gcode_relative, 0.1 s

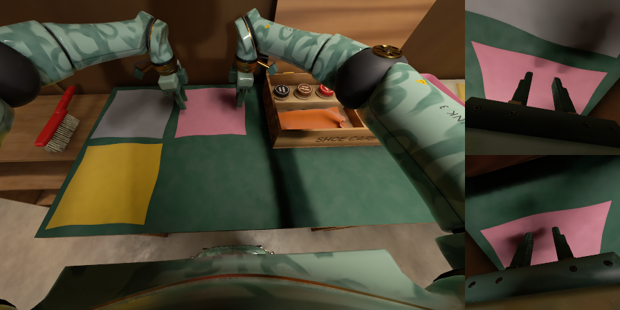R 665 -49 804, -1 10 -99, -100 0 1, 34. L 664 156 803, -1 -10 -99, 100 -1 -1, 35. Base. Head -3 60. Camera 206 -3 1198, 50 -2 -87, -5 -100 0

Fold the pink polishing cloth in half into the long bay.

T1 G91 G1 X-0.3 Y0.1 Z-2.8
T2 G91 G1 X-0.2 Y0.1 Z-2.7
